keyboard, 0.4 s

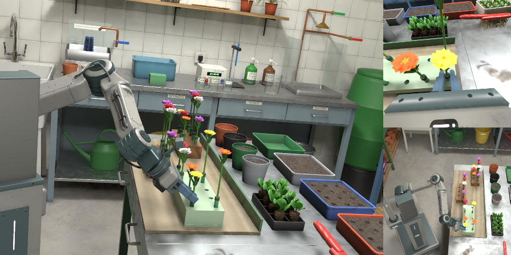R 72 544 1223, 76 63 15, 20 0 -98, 13. Base. Camera 637, 4 27 96, 99 -13 0

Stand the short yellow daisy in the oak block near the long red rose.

> r6 x2
